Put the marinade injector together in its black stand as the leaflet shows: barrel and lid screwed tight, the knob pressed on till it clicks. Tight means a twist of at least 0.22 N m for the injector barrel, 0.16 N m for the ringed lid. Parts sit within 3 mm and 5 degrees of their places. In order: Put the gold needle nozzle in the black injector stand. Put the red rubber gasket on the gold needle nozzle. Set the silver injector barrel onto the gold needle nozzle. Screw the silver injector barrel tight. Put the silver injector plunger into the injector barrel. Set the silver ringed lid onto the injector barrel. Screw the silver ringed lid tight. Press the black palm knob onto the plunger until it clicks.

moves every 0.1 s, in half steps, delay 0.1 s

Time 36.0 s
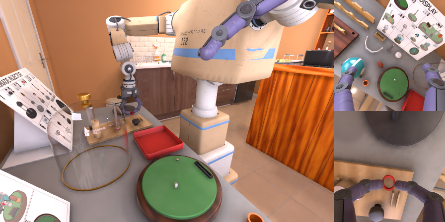C522 R455584434500600500576500565020t500481630i500517630e437480472 L529509289453583469415467541126t500575646i500426647e614447306

hold
R501494504500498500500
R495478511500486500500
R491456520500472500500
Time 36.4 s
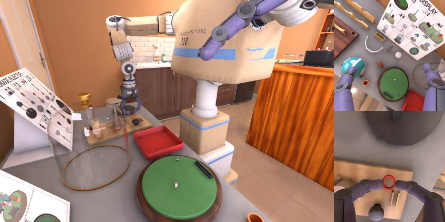C522 R455584434500600500575500566020t500481630i500517631e437480472 L529509289454583469415467541126t500575646i500426647e614447306

R482428531500452500500
R476408542500438500500
R468408555500428500500
R460418571500422500500i500499499
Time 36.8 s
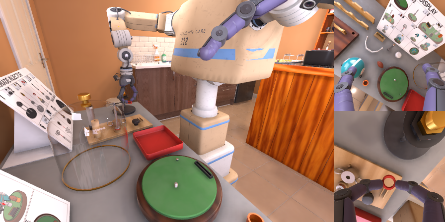C522 R451568441499600500546501589020t500481630i500517631e436469480 L529509289453583470415467541126t500575646i500426647e614447306

R452450584502424498500e513478605
R446480591502430500500t500498501i500503500e517502603
R453498578502444500500e517506574
R468500555500462500500t500499500e515508548
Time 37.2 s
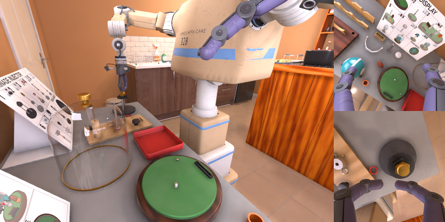C522 R440559457500600499495501600021t500480630i500518630e439462502 L529509289453583470415467541126t500575646i500426647e614447306

R484498529502480500500e506508527
R495498511
hold
hold
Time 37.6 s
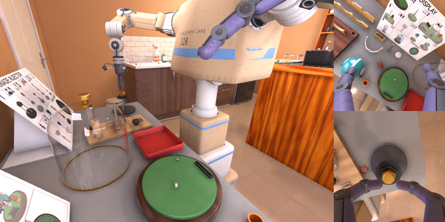C522 R437560463500600500482500598023t500480630i500520631e441464509 L529509289454583469415467541126t500575646i500426647e614447306

R502482500500524500500t500494500i500505500
R502464502500550500500t500491501i500509500
R502452502500574500500t500492501
R502446498500590500500t500496500
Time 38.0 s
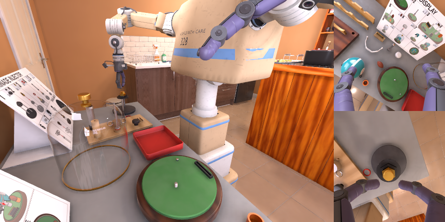C522 R437554463500600500514500599038t500472631i500527631e442461510 L529509289454583469415467541126t500575646i500426647e614447306

R505450491500596500500e504476497
R510460484500594500500e502472484
R516472471500594500500e495480468
R521482463500596500500e492480459
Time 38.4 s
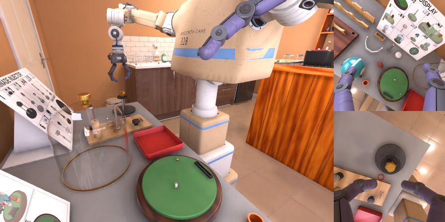C522 R438546460500600499568501574042t500471630i500529631e443457510 L529509289454583469415467541126t500575646i500426647e614446306

R524490456500598500500e491478449
R527496452500596498500e490484443
R529498449500594498500e490494443
R527500450500596500500e490500443
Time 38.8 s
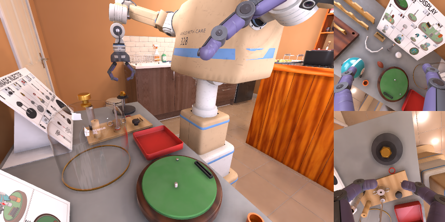C522 R443545450500600500599500512042t500471630i500529631e441453500 L529509289454583469415467541126t500575646i500426647e614446306

R524504456500596500500e491506449
R521510461498596500500e491510455
R515528476498596500500e491522467
R507546493498596498500e490536485
